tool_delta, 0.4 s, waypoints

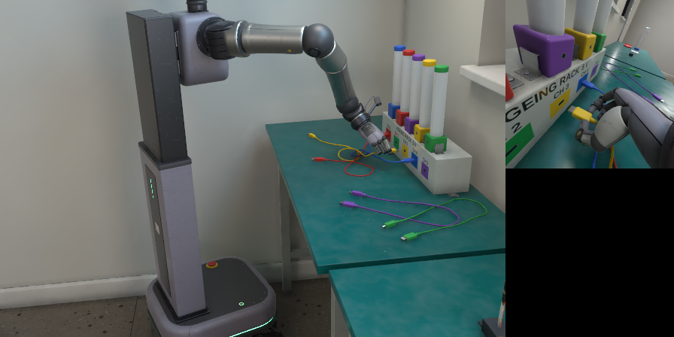R 389 612 1559, 53 84 7, 13 0 -99, 6, tips 15 25 90, 15 51 92, 6 38 53, -8 36 47. Base. Camera 653, -2 38 92, 100 5 0

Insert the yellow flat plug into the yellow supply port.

R508502510499500501494t500504498i501497498m500500500r500500500 B500500500
